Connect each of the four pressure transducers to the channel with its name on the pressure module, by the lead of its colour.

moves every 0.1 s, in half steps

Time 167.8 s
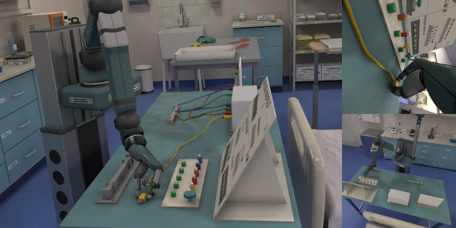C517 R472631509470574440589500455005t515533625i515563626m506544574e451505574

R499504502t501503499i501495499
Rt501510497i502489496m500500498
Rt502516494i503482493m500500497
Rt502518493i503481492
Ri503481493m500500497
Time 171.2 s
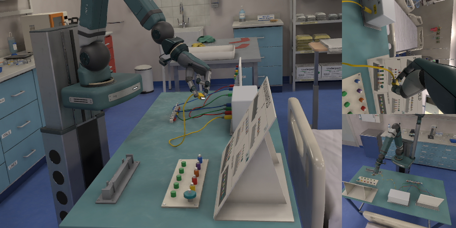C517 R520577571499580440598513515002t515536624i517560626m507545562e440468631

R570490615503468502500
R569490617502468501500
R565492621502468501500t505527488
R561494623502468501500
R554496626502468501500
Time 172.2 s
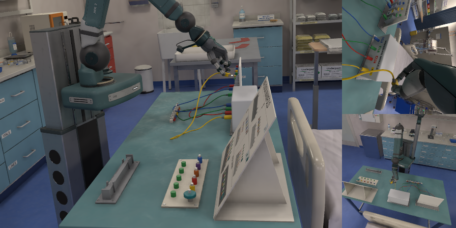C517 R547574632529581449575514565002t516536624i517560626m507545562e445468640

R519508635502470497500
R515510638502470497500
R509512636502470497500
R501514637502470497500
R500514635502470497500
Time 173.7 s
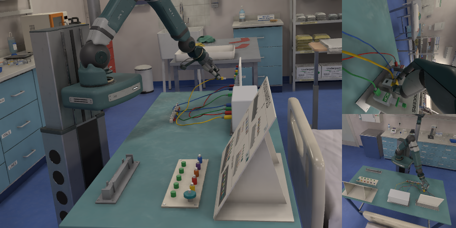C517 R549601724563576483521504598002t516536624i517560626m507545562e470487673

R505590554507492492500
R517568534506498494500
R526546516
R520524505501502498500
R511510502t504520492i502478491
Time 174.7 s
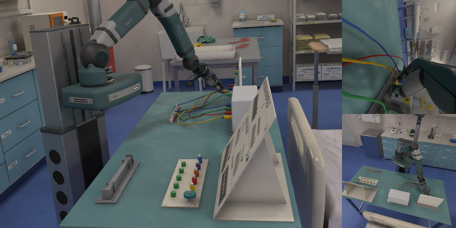C517 R554617732566574487519500598003t519535624i515561625m507545562e480501682

hold
Rt498512497
hold
R501500498
hold
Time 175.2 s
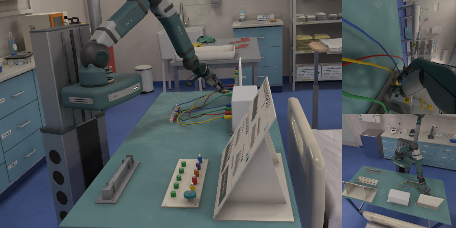C517 R555617732566574487519500598003t517535625i516560625m507545562e480501682

hold
hold
R514502497501502498500
R525504494502504497500
R525504494
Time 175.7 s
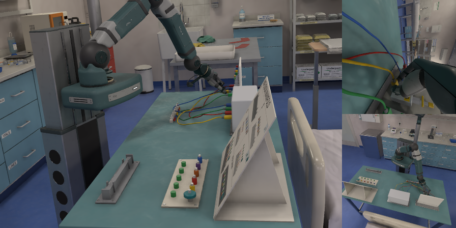C517 R557618731567573486520500598003t516534625i516560625m507545562e481502682

R518502497
R513500498
R511500497501500498500
R508500498
R508498498501500498500
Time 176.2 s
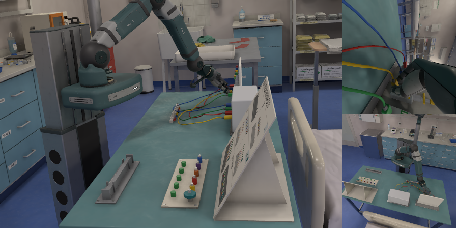C517 R560618731568572486521499598003t516534625i516560625m507545562e482503682

R511498497t500517494i503485495m500500501
R511498497t500520493i503482494
R509500496500500500500t500522491i503480492
R509498496t501524490i504476490
R507500497500500500500t502526488i505474488
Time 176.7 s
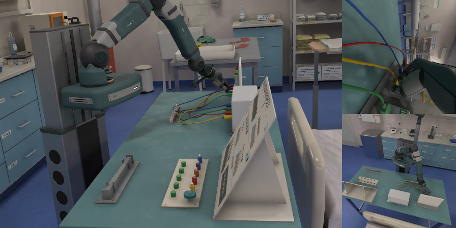C517 R562618731568572485522499598002t516535624i515560625m507545563e483504681

Rt502527488i506472488
hold
hold
R505500496t504539479i509461477
R508500495t506547469i511454467
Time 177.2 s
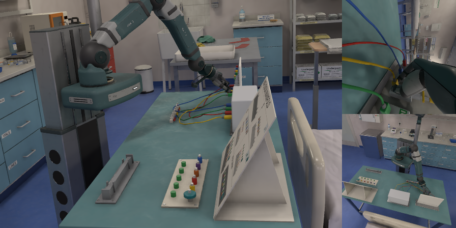C517 R562617731568572485522499598002t516536624i515560625m507545563e483504681

R511500493500502500500t506548468i511453466
R514500492t507548468i512452465
R517500492t506546469i511451464
R521500492499502497500t505543472i512448463
R523500493
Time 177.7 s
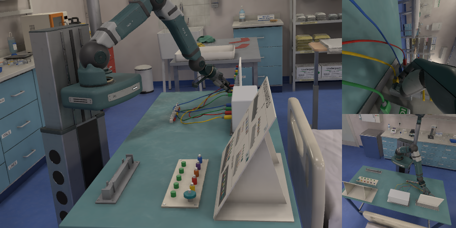C517 R563618730568572485522500597000t518541622i516565625m507545563e484504681

R526500492t505543470i511448465
hold
hold
R509500501t504535479i508458477
R499500506502500501500t501513495i502484495
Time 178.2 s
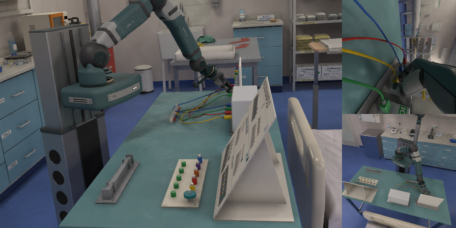C517 R564618729568572485522500597000t518540623i516564625m507545563e484505681

R499500506t500499500i500501500
R500500504t500498499i500504500
Rt500497499i500506500
R497496501t499479500i500519500m500499505
R478478498500498500500t499471500m500499506
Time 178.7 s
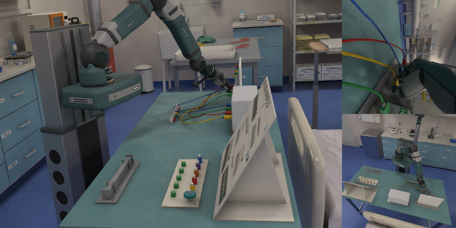C517 R564617730568572485522499597011t517532623i516571625m507545564e483504681

R455456494500496500500t499475501i500511500m499500506
R441440478t499489501m499500506
R437436462500498500500t499500501m500500505
R431432444500500500500m500499504
R424428433
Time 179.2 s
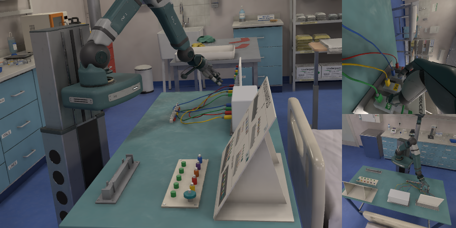C517 R551605725568572487520499598038t516510625i516582625m506544572e471488674

R422424427498502499500m500500501
R426428429
R440442440499502502500
R457458455499502502500
R478476475499502502500
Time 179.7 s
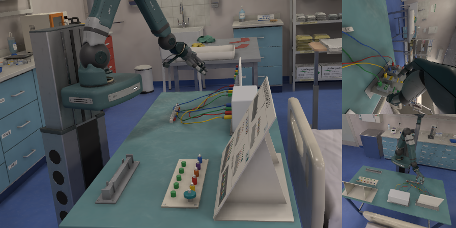C517 R531586708569571485521499598036t515512625i516582625m506544574e452473660

R491490488i499500500
hold
hold
R501498498
hold
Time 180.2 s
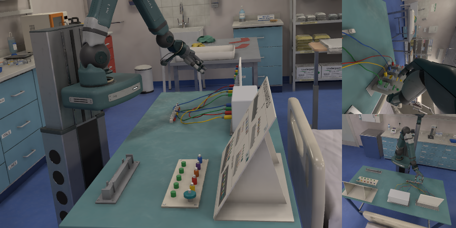C517 R530585707568571485522500598036t515512625i515582625m506544574e450472658

hold
R498500499
hold
hold
hold
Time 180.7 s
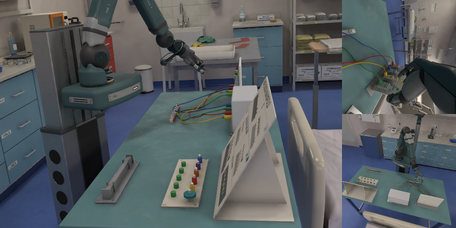C517 R530585706568571485522500598036t515512625i515582625m506544574e450472658

hold
hold
hold
hold
hold
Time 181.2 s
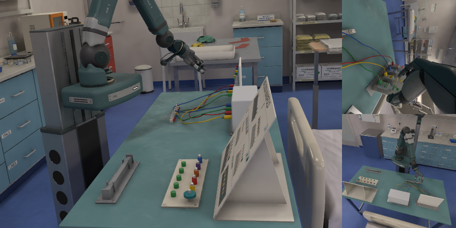C517 R530585706568571485522500598036t515512625i515582625m506544574e450472658

done
